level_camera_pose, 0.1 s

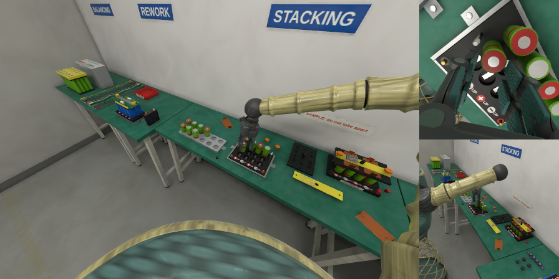R 198 562 532, 0 100 -1, 100 0 7, 39. Camera 643, 0 70 71, 100 0 0
R549641383500600499600500507039

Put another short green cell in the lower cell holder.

R549639383500600499600500507046
